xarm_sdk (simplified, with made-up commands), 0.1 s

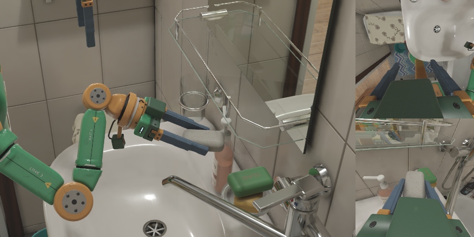R 494 -250 230, 84 -36 -40, -39 -92 -1, 49. L 327 39 350, 0 0 -100, 0 -100 0, 80. Camera 147 -1090 1008, 26 74 -62, 95 -32 1
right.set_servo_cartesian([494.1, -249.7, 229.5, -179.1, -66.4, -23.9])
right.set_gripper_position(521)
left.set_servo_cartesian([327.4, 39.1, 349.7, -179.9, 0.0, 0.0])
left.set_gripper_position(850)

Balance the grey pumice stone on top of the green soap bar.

right.set_servo_cartesian([502.2, -270.6, 227.9, -177.9, -66.5, -34.5])
right.set_gripper_position(417)
left.set_servo_cartesian([327.0, 39.2, 349.7, -179.9, -0.1, 0.0])
